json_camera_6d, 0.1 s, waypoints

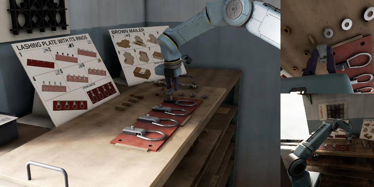R 142 -26 1267, 15 89 42, 80 14 -59, 24. Base. Camera 1187, -2 -96 -26
{"arm": {"position": [0.142, -0.026, 1.267], "rotation": [0.583, -0.426, 0.692, 0.797, 0.139, -0.587], "gripper": 0.024}, "base": [0.000, 0.000, 0.000]}

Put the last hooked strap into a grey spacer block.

{"arm": {"position": [0.115, -0.018, 1.242], "rotation": [0.530, -0.456, 0.715, 0.833, 0.122, -0.540], "gripper": 0.000}, "base": [0.000, 0.000, 0.000]}
